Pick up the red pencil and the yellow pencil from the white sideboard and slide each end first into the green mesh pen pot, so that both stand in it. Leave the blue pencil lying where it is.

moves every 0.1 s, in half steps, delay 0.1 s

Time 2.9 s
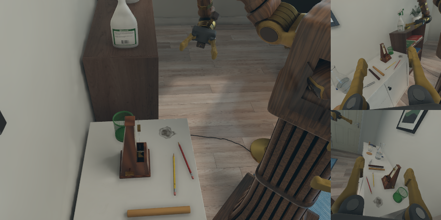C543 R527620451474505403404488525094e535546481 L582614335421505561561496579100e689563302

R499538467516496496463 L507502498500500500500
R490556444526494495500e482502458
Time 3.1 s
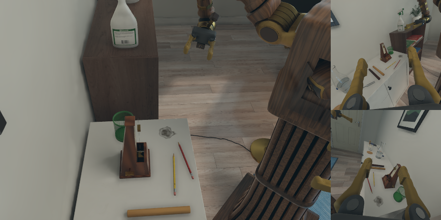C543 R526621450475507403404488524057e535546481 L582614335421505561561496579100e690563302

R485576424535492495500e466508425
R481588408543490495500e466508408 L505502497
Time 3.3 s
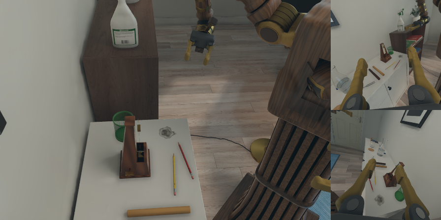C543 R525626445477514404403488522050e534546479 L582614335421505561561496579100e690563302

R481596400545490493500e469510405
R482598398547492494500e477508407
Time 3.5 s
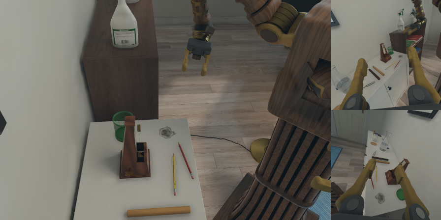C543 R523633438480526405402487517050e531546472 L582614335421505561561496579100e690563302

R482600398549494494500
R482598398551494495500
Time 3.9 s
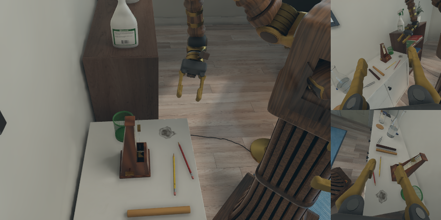C543 R519648421485550415401487510050e529545458 L582614335421505561561496579100e690563302

R482598398550498499500e493536362
R482598396548498498500e503544350
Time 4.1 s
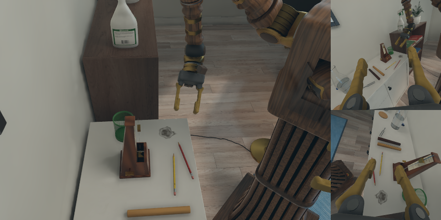C543 R516656413486561422401486507050e529546449 L582614335421505561561496579100e690563302

R485596393548500498500e514552346
R488596391548500498500
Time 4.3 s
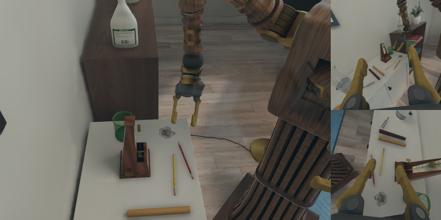C543 R514664405487572431401486504050e530548437 L582614335421505561561496579100e690563302

R491596392548500498500
R495596393548502498500
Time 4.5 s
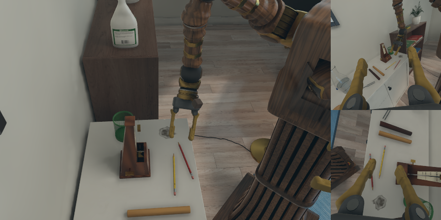C543 R513672396487580442401486502050e533551424 L582614335421505561561496579100e690563302

R500590401546502500500
R502580414541504501500
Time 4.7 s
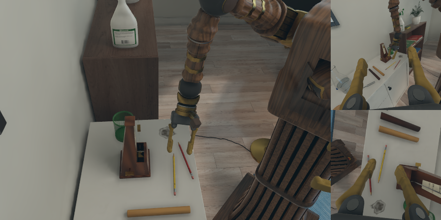C543 R512680388488588453401486501050e537555412 L582614335421505561561496579100e690563302

R505564433533502500500
R508548453523502500500
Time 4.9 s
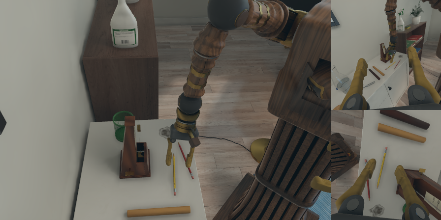C543 R511686381487592464401486500050e542559403 L582614335421505561561496579100e690563302

R512530472515500500500
R514518487507500498500
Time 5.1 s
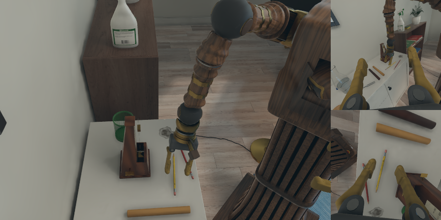C543 R510689377486594470401486500050e544563399 L582614335421505561561496579100e690563302

hold
hold
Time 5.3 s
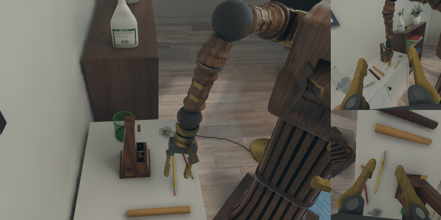C543 R510690375486595472401486500050e545564398 L582614335421505561561496579100e690563302

hold
hold
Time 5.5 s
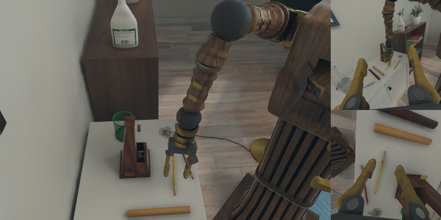C543 R509690376486595472401486500050e544564398 L582614335421505561561496579100e690563302

hold
hold
R524506504
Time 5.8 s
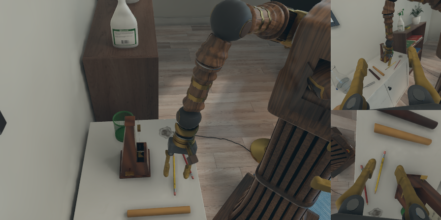C543 R509690375486595472401486500050e544564398 L582614335421504561561496579100e690563302

R526508505
hold
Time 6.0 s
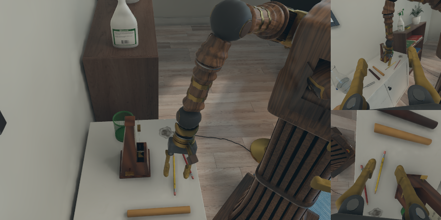C543 R509690376486595472401486500050e544564398 L582614335421505561561496579100e690563302

hold
R522506502
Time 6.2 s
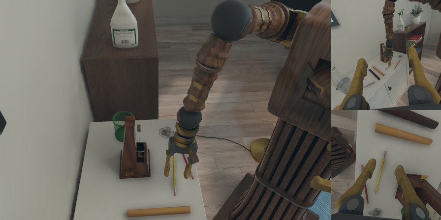C543 R510690376486595472401486500050e544564398 L582614335421504561561496579100e690563302

R522506502
hold
R522506502501500498472
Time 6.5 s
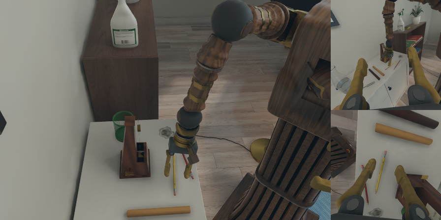C543 R510691376486595472401486500050e544564398 L582614335421505561561496579100e690563302

R524510502503500497500
R525516500506498493500
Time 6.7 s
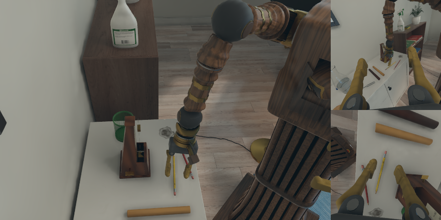C543 R510690376486595472401486500038e545564398 L582614335421505561561496579100e690563302

R528528495512496487500
R518538488517496482500e345586662
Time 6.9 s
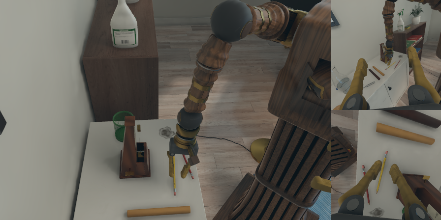C543 R511691376488596474401487500022e544564398 L582614335421504561561496579100e690563302

R506548487519498482500e343622671
R499560487519500482500
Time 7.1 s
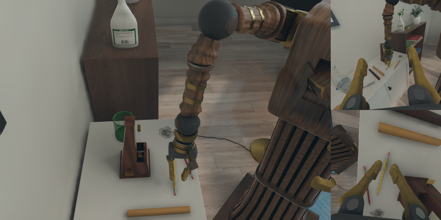C543 R511695374493597479400492499022e537566404 L582614335421504561561496579100e690563302

R500562494514500487500
R507556498
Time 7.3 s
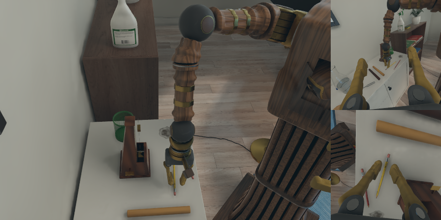C543 R510699373497599484400497498022e527574415 L582614335421505561561496579100e690563302

R511542499503500497500
R513528497
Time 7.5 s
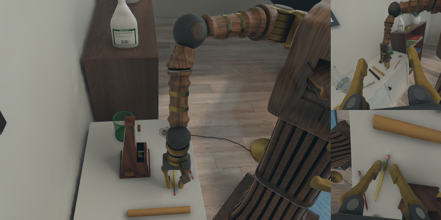C543 R509704373500599486400500499022e523581419 L582614335421505561561496579100e690563302

R513518499
hold
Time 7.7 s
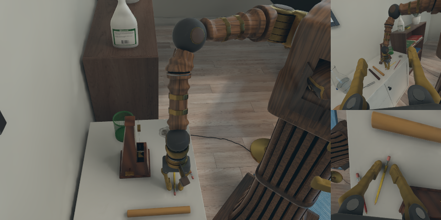C543 R509706373500599487400500499022e522584419 L582614335421505561561496579100e690563302

hold
hold
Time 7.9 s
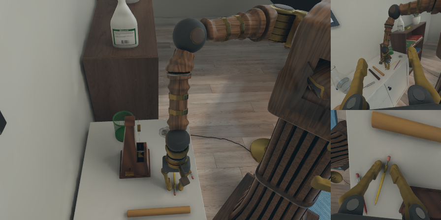C543 R509706373500599486400500499022e522585419 L582614335421504561561496579100e690563302

R513508499500500500490
R513508499500500500490
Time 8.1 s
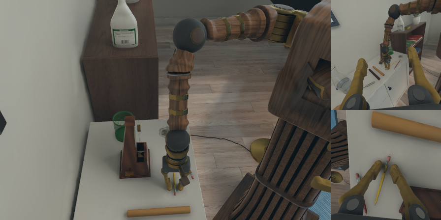C543 R509706373500599486400500499022e522585419 L582614335421504561561496579100e690563302

R513508499500500500490
R515506498499498502492
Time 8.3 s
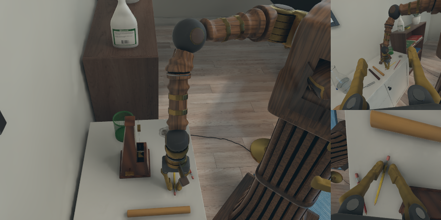C543 R509706373500599487400500499011e522585419 L582614335421504561561496579100e690563302

hold
hold
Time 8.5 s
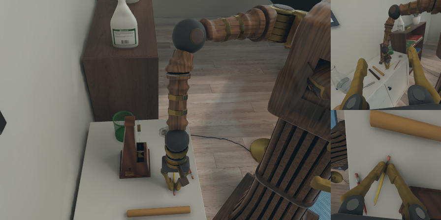C543 R509706373500599487400500499005e522585419 L582614335421505561561496579100e690563302

hold
hold
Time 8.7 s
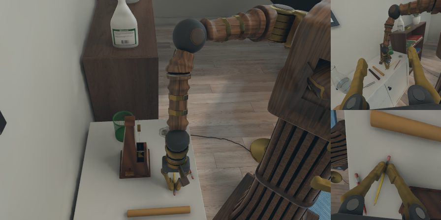C543 R509706373500599486400500499005e522585419 L582614335421505561561496579100e690563302

hold
R515502498500500500500
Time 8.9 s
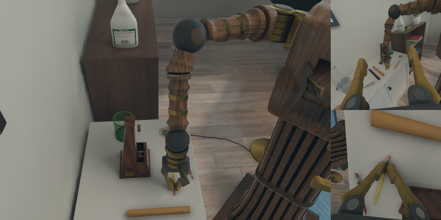C543 R509706373500599486400500499005e522585419 L582614335421505561561496579100e690563302

R515500498
R515498498
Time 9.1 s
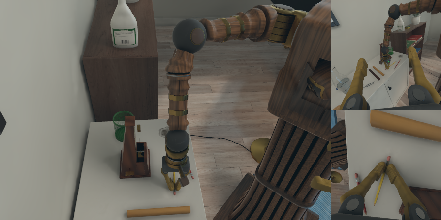C543 R509706373500599486400500499005e522585419 L582614335421505561561496579100e690563302

R515492498
R515482498
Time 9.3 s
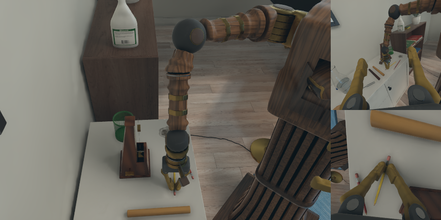C543 R509706373500599487400500499005e522585419 L582614335421505561561496579100e690563302

R515464500496500501500
R514434510489502501500
